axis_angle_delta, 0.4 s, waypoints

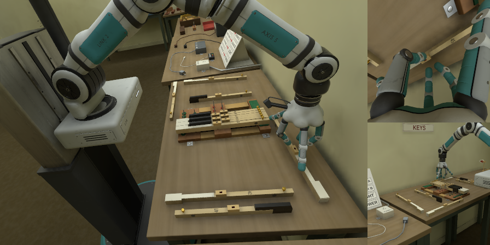R 697 -90 58, -1 0 -100, 100 2 -1, 27, tips 0 -21 146, 111 -36 131, 13 17 146, -12 17 146, -113 -37 129. Base. Camera 426 -535 537, -12 78 -61, 98 1 -17

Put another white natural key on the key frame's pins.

position: -0.1 -0.2 -0.9; rotation: 0.25 -0.35 -0.90 0.5; gripper: 2.5; thumb: 0.0 0.1 0.0; index: 0.1 0.0 -0.2; middle: -0.1 -0.1 0.0; ring: 0.0 -0.1 0.0; little: -0.1 0.0 -0.1
base: 0.0 0.0 0.0
